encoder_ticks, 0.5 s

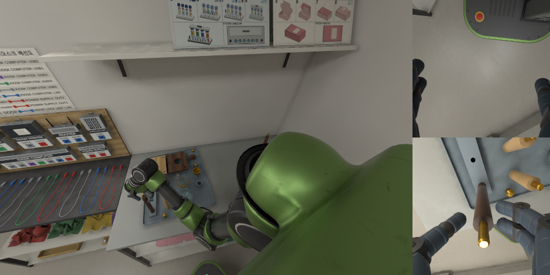R joints -12 13 115 21 -93 154, 533 -84 943, 0 0 -100, -69 -72 0, 35, tips 0 -27 145, 12 25 146, -12 26 146. L joints -1 -55 130 0 -108 0, 74 221 742, 12 0 -99, -99 0 -12, 126, tips 0 75 145, 12 -74 147, -12 -74 147. Torso joints 601. Base. Head -47 41. Camera 89 -61 1616, 52 -55 -65, -73 -68 0
1912,2193,3358,2290,991,3795,35,0,-27,145,12,25,146,-12,26,146,2042,1423,3527,2050,821,2052,126,0,75,145,12,-74,147,-12,-74,147,601,0,0,2048,1516,2511

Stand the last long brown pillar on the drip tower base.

1912,2190,3359,2290,994,3794,11,0,-14,145,12,12,146,-12,13,146,2042,1423,3527,2050,821,2052,126,0,75,145,12,-74,147,-12,-74,147,601,0,0,2048,1516,2511
